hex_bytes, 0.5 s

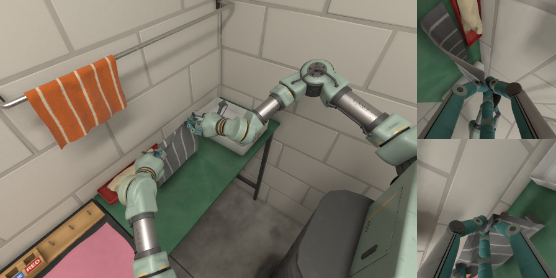R -84 576 656, -74 33 58, 26 95 -20, 0, tips 0 -8 147, -1 6 144, -8 0 147. L -203 602 509, -4 45 89, -86 -47 20, 0, tips 0 6 148, -2 -4 142, -9 -2 148. Base. Camera 1625, -2 72 70, 100 3 0

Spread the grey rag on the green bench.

7FF95C7608368007FCA7C8008008008008008008008008008AE6B97E68247D3879A5F800800800800800800800800800800800800
